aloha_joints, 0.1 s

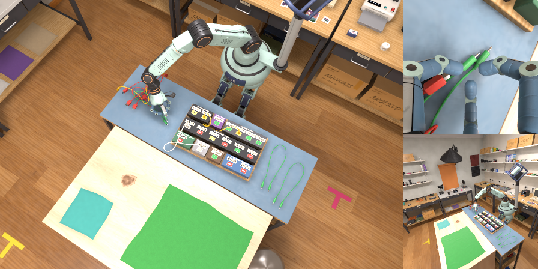R joints 34 42 84 46 58 -62, 525 -211 32, 28 47 -84, 96 -10 27, 24, tips 0 -20 133, 17 10 133, -18 10 133. Torso joints 255. Base. Camera 1096 351 1626, -34 -18 -92, -52 85 2
[0.599, 0.734, 1.469, 0.804, 1.019, -1.077, 0.17, 0.000, -0.020, 0.133, 0.017, 0.010, 0.133, -0.018, 0.010, 0.133, 0.255, 0.000, 0.000, 0.000]

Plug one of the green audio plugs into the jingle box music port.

[0.576, 0.771, 1.461, 0.844, 1.009, -1.107, 0.17, 0.000, -0.021, 0.133, 0.018, 0.010, 0.133, -0.018, 0.010, 0.133, 0.255, 0.000, 0.000, 0.000]
